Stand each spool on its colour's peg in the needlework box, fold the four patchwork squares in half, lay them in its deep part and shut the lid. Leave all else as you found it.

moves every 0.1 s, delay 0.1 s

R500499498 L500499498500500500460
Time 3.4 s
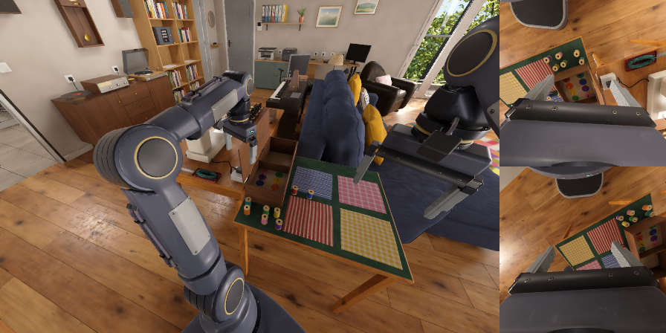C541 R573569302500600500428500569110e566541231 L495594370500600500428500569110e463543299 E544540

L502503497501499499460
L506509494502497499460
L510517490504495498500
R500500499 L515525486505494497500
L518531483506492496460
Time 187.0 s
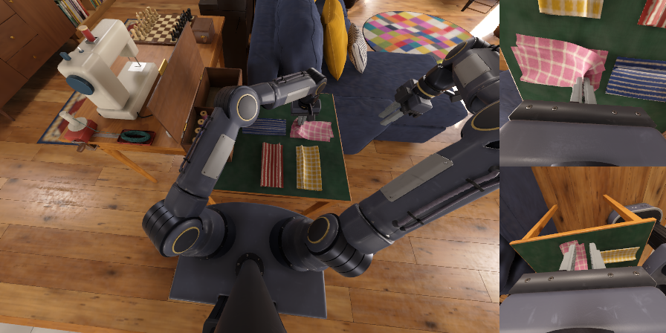C565 R626624353480598503483500402026e601551283 L563657377511599509401511507002e495581326 E506564

hold
hold
hold
L500501499500501500500
L501504499499501501500
L503508499498502502500
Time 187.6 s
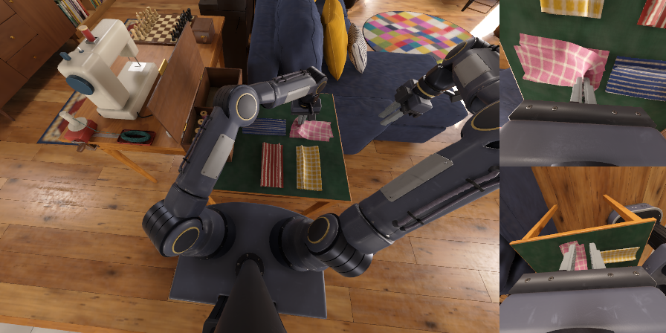C565 R626624353480598503483500402026e601551283 L563656377511599509401511507002e495581326 E506564

L505511499497502503500
L504513500497502503500
L503513499498501502500
L501512499498501501500
L500509499498500501500
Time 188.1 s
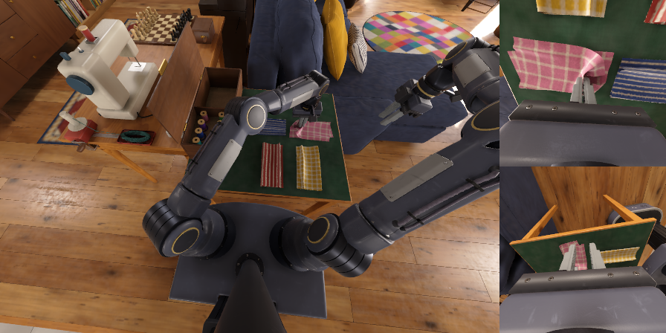C565 R626624353480598503483500402026e601551283 L565662377507600504401507509002e501590326 E506564

L499508499
L500505499499500501500
L499502499
hold
hold
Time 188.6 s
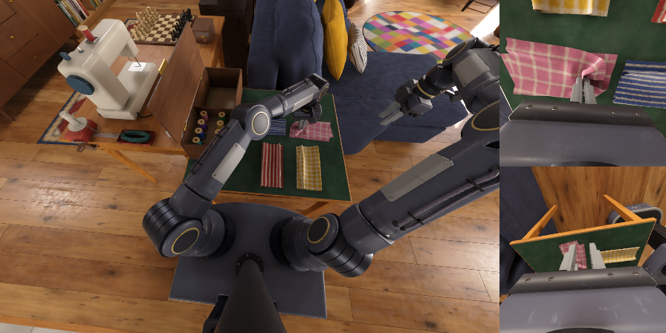C565 R626624353480598503483500402026e601551283 L566666377505600501401505509002e504595326 E506564

L499499499499500500540
L499498499499500501540
L497498499499500501540
L495498500500500501540
L492498501500500501531
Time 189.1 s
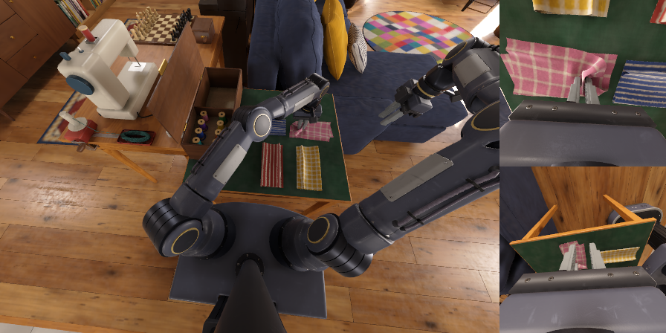C565 R626624353480598503483500402026e601551283 L566666377504600500401504509016e505596325 E506564

L491499500
L490499500
L492500500
L495500499
L497499499
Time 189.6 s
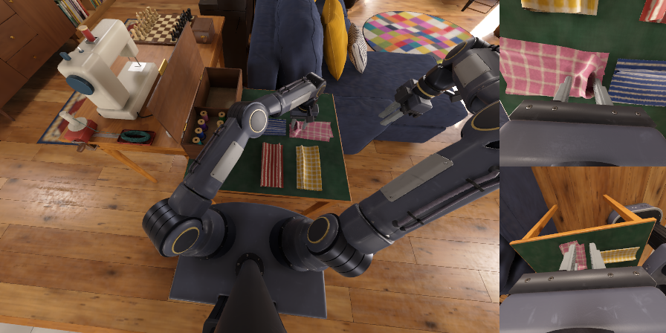C565 R626624353480598503483500402026e601551283 L562666378503600500400503509042e502593327 E506564

hold
hold
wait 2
L499494499
L499488499500500501500
L497480499
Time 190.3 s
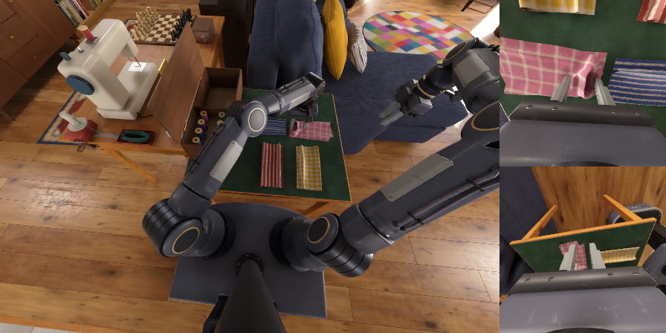C565 R626624353480598503483500402026e601551283 L562665378503600500400503509047e501593327 E506564

L494478498500500501500
L484480499500499502500
L475486500
L468493502500500502500
L466500502500500502500
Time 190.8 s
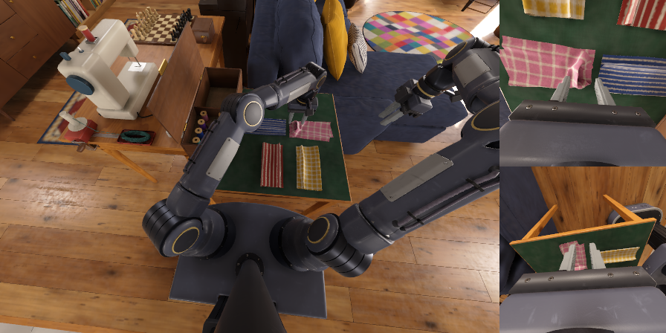C565 R626624353480598503483500402026e601551283 L556656378501600500400501509047e497585327 E506564

L472509501500500502500
L479515500500500502500
R499499499 L488519500e493507506
L495518499
L498515499
